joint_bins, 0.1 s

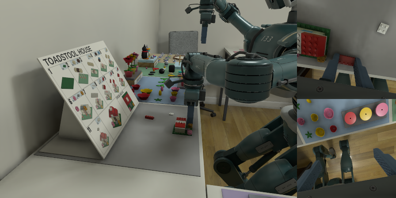R joints 133 53 -96 116 -54 104 -114, 329 -208 258, 0 0 -100, 0 -100 0, 110. L joints 90 52 -95 125 88 -86 71, 362 180 14, -1 -1 -100, -3 -100 1, 31. Torso joints 251. Base. Camera 367 942 363, 18 -92 -35, -98 -20 1

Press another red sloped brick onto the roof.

128 128 128 128 128 128 128 255 130 128 130 128 131 126 128 2 128 128 128 128
